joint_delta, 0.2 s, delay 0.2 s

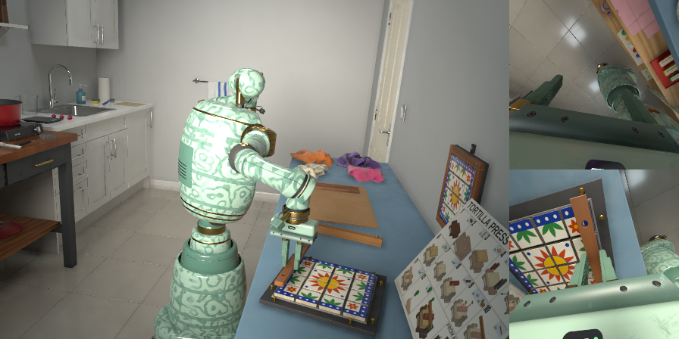R joints 99 133 -89 51 -123 110 22, -81 -781 68, 1 0 -100, -66 75 -1, 21. L joints 118 86 -80 138 161 -135 106, 320 339 166, 0 0 -100, 0 -100 0, 110. Torso joints 247. Base. Camera -612 -1573 569, 44 86 -26, 90 -44 7

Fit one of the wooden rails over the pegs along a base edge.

R527555475572495478528490 L499498499499499500501500 B500500500
